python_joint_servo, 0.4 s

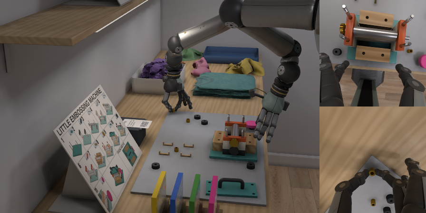R joints 78 15 -130 28 -55 29 -107, 675 -324 32, 0 0 -100, -72 -69 0, 10, tips 0 -16 144, 23 81 143, 0 12 146, -23 78 145. L joints 91 -16 -127 127 -77 -34 -32, 297 1 102, 36 0 -93, 5 -100 2, 113, tips 0 66 145, 23 -100 131, 0 -65 147, -23 -102 129. Torso joints 877. Base. Camera 337 1568 765, 19 -92 -35, -98 -21 -1
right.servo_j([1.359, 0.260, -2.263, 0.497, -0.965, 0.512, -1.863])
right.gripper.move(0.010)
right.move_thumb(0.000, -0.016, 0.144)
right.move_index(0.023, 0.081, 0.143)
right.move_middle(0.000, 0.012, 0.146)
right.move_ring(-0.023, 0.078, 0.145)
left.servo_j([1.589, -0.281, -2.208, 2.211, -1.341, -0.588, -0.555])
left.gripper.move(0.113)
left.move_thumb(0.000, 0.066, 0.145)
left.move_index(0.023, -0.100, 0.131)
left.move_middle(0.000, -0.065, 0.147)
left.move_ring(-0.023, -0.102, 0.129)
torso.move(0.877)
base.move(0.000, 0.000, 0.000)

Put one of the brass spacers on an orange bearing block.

right.servo_j([1.522, 0.405, -2.184, 0.839, -1.046, 0.367, -1.899])
right.gripper.move(0.000)
right.move_thumb(0.000, -0.009, 0.142)
right.move_index(0.023, 0.078, 0.144)
right.move_middle(0.000, 0.000, 0.142)
left.servo_j([1.751, -0.052, -2.089, 2.254, -1.246, -0.419, -0.669])
left.gripper.move(0.086)
left.move_thumb(0.000, 0.054, 0.145)
left.move_index(0.023, -0.103, 0.129)
left.move_middle(0.000, -0.048, 0.147)
torso.move(0.875)
